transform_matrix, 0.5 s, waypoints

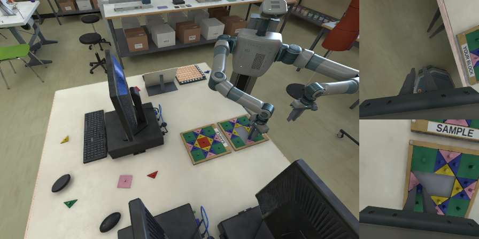R 623 123 27, 0 1 -100, -77 -64 0, 19. L 420 358 89, -1 0 -100, 42 -91 0, 26. Base. Camera 1392 -120 959, -61 -22 -76, -34 94 0
right matrix: 0.635 -0.772 0.000 0.623 -0.772 -0.635 0.007 0.123 -0.006 -0.004 -1.000 0.027; gripper: 0.019
left matrix: 0.906 0.422 -0.008 0.420 0.422 -0.906 -0.002 0.358 -0.008 -0.002 -1.000 0.089; gripper: 0.026
base: 0.000 0.000 0.000

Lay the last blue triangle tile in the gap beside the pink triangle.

right matrix: 0.635 -0.772 0.001 0.623 -0.772 -0.635 0.008 0.123 -0.006 -0.005 -1.000 0.053; gripper: 0.017
